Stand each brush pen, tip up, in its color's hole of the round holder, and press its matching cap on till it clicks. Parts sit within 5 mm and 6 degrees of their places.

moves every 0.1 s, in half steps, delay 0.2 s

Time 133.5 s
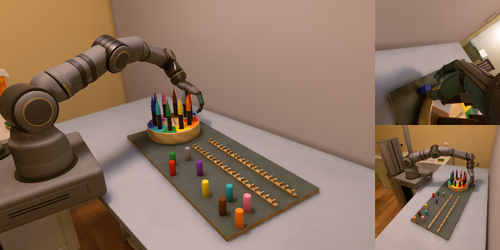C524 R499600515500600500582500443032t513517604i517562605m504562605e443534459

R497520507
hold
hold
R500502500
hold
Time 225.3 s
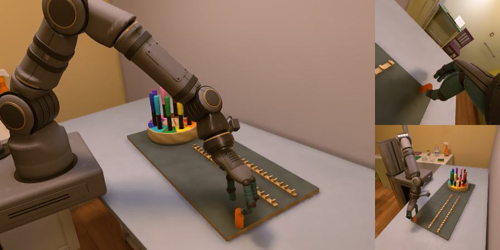C524 R520600373500600500551500414032t513517605i518562605m503562605e445503402

R503532498t500506500i500495500m500495500
R502534499t500505500i500495500m500495500
R500526500t500504500i500495500m500495500
R500516500t500505500i500495500m500495500
Rt500505500i500495500m500495500
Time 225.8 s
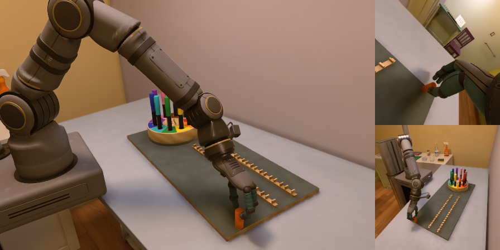C524 R520604373500600500551500414019t513524605i518556605m503556605e447505402

Rt499500500i500495500m500501500
Rt500502499i500498500m500499500
Rt500506498i500498499m500498499
Rt501511497i500496498m500496499
Rt501513496i499494497m500495498
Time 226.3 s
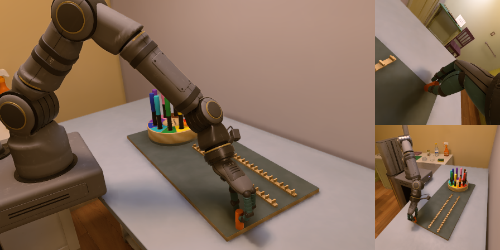C524 R520606373500600500550500414012t513527605i518550606m503552605e448506402

hold
hold
R501492502t500507498i500497499m501496499
R499478506
R495456525
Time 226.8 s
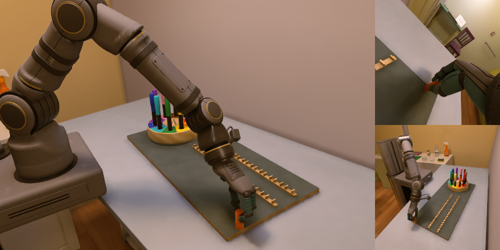C524 R520606373500600500551500414009t514529604i517550605m503552605e448506402

R490436546m500495498
R485424573
R479420597
R475422613
R472426623t500509497i500495499
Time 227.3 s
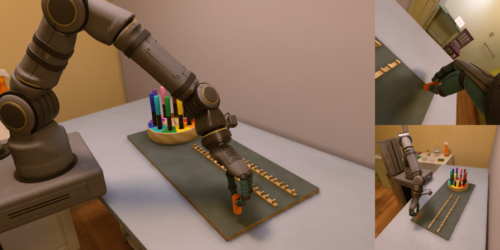C524 R519598379500600500551500414009t513529604i518550605m503552606e443501404

R471432628t500510497m501494498
R472438633
R472444633i499494498
R471446636
R471448636i499495498m500494497
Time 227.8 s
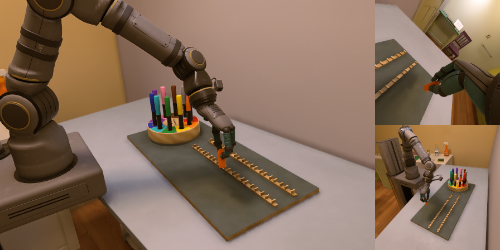C524 R514583403500600500551500414009t513529604i518549605m504552606e433495411

R470452637t500507498i500497499m500495498
R470456637
R471458638m500496498
R471460638
R471464638
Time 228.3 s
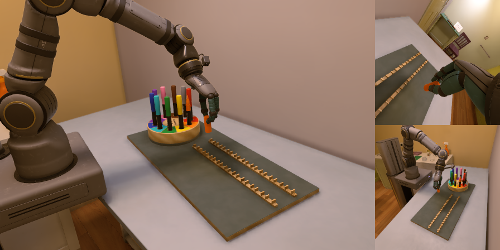C524 R508573430500600500551500414009t513529605i518549605m503552605e430494417

R469466640
R470470641
R470474641
R469478640
R471486631
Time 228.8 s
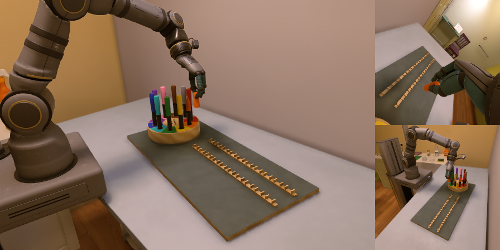C524 R501566458500600500551500414009t513529605i518549605m503552605e434497425

R474494615t500509497i499496499m501495498
R481502586t500510497
R488506557t500511497i499496499m501494498
R493506529
hold
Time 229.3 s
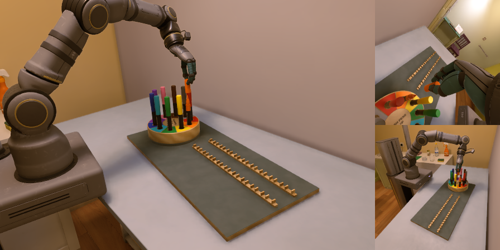C524 R496563483499600500551500414008t514529604i518548605m504552605e439506439

Rm500493497
hold
R502500499
hold
R502502499
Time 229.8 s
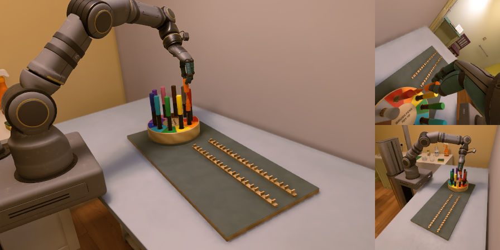C524 R495564487500600500551500414008t514530605i517548605m503552605e440508441

R503506501
R503514501
R503524501
R503532501
R502538499
R502538499t499510496
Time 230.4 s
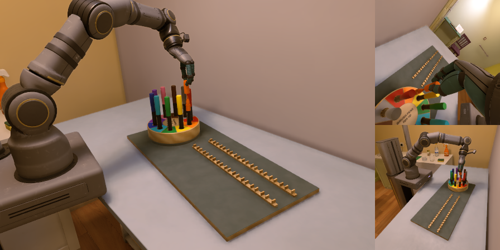C524 R495566488500600500551500414008t514530605i517548605m503552605e440509442

R502538499
R502536499
R502532499
R502526499
R501518497
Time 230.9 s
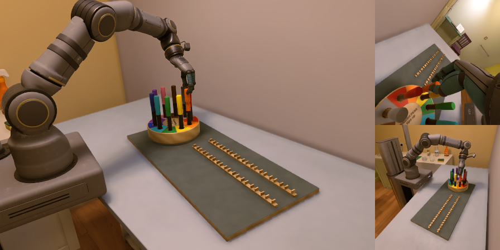C524 R495573488500600500551500414008t513530604i517548605m503552605e442510442

R501512497
R500510500
R500510500500500500500
hold
hold
hold
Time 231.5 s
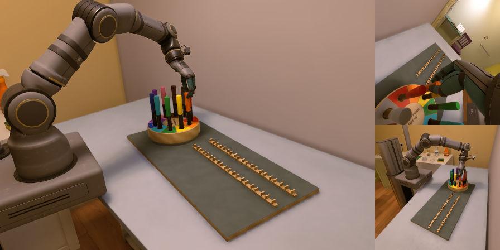C524 R495576488500600500551500414007t513529604i517547605m503552605e442511443

R503506501t499505499i500499500m500497499
R503504501t500500501i500499500m500499500
R502502499t500499500i500501500m500501500
R500500500t500499500i500502500m500502500
R500498500t500498499i500503500m500503500
R500494500t500498499i500504500m500503500
R500488500t500491499i500511500m500509500
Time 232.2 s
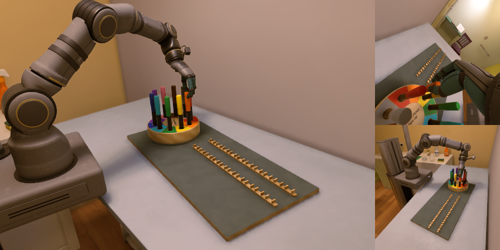C524 R495576488500600500551500414011t513527605i517549605m503553605e442511443

R498476497t500486500i500516500m500514500
R490456490t500486501i500515501
R479438480i500510500m500507500
R460426462e455444463
R441424448
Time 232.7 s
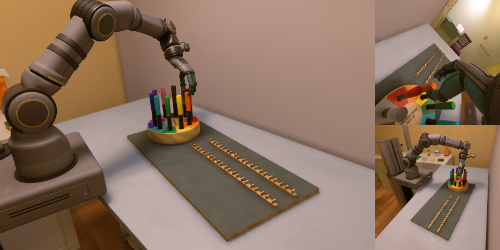C524 R495572487500600500551500414040t513514604i517565605m503567605e441510442

R432430440
R435438443
R451454456
R468468471
R484482484
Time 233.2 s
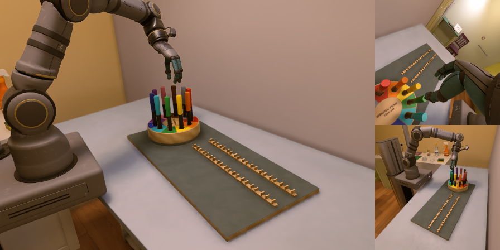C524 R483558477500600500551500414044t513511605i518568605m503568605e431498433

hold
hold
hold
hold
hold
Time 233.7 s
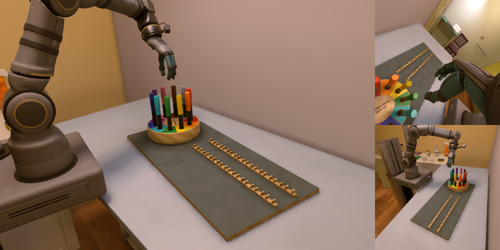C524 R480555475500600500551500414045t513511605i518568605m503568605e426495429

hold
hold
hold
hold
hold
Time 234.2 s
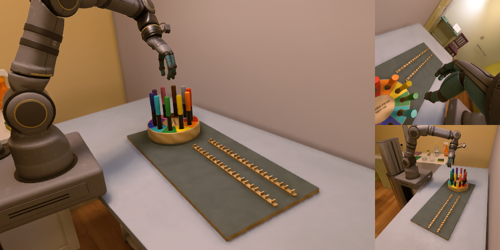C524 R480555475500600500551500414045t513511605i518568605m503568605e426495429

done
